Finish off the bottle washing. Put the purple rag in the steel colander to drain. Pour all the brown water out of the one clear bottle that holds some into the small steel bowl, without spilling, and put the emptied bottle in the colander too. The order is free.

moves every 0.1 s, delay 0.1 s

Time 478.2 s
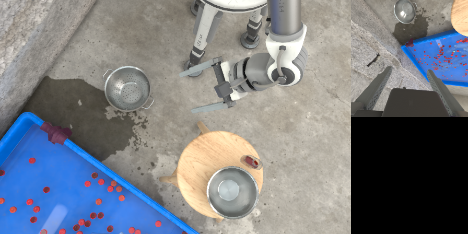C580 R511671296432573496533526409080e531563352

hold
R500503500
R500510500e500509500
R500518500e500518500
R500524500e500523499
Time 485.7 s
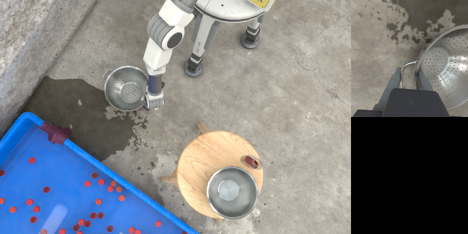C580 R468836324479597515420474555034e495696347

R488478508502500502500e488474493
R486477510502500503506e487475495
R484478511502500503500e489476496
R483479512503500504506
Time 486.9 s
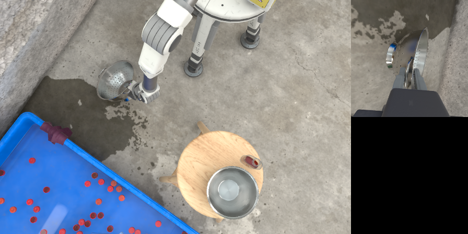C580 R448813338450580534434440545016e498682336

R491493506510500514506
R494495504509500512506
R497497502507500510506
R498498501504500507506
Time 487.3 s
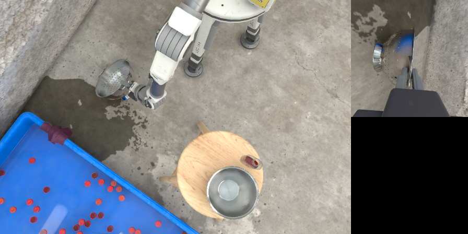C580 R444810340437564544447423536008e505691336

R499499501501500503506
R499500501500500501506
R500501501500500500506
hold
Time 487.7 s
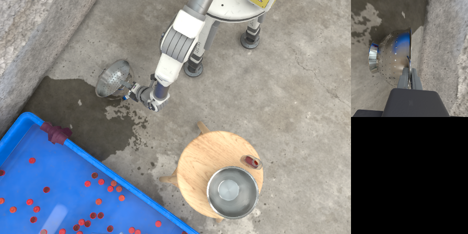C580 R444809340434560545450420534006e506691336

R499499501501500500490
R495492499502500501500
R490483496502499503500
R485477491503495503500e496484494
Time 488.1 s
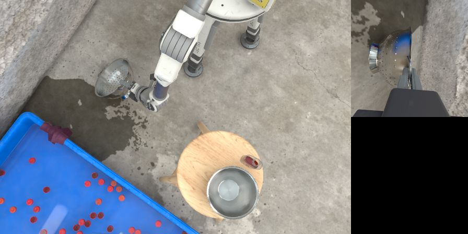C580 R442806340433559546451419533005e505690335

R484477490504490502500
R485483491504486501500
R486489490503483500500
R487493491504482500500
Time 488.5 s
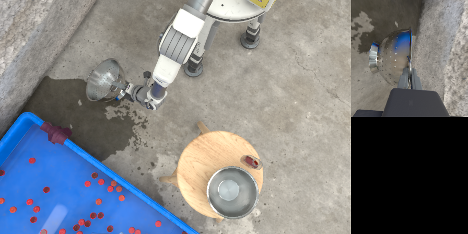C580 R436799336425556534447417520005e506683332

R487493491504482500500
R488493491504482499500
R488493491504483499500
R489494491505482500500
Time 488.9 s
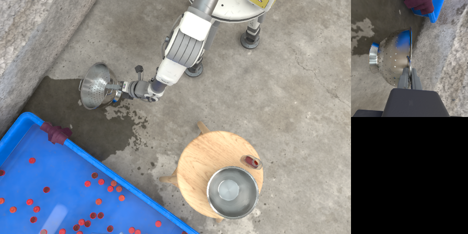C580 R431797332419556516443418501005e510681328

R488495491504482501500
R489495491504482500500e505501498
R489495491504482500500
R489495492504483501500
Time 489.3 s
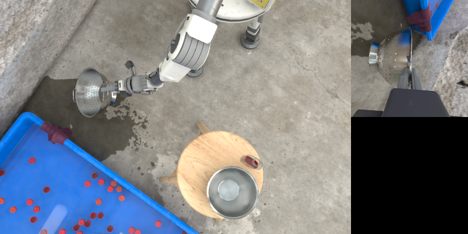C580 R426795328418557497445419482005e513681327

R489496492504482502500
R489496491504482501500
R489496491504482501500
R490496491504482502500
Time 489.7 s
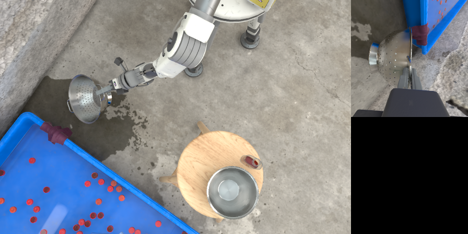C580 R421794324420557479453420464005e509681329

R491497491504482502500
R492498492503484502500e491505507
R492497493503486502500e493505506
R494498495502490501500e496505504
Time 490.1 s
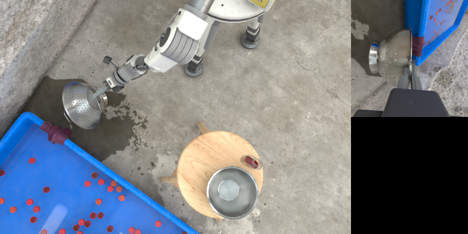C580 R418793321426556463464421450005e505683332

R496498496501493501500e499505502
Re501504501
hold
R500498500500500501500
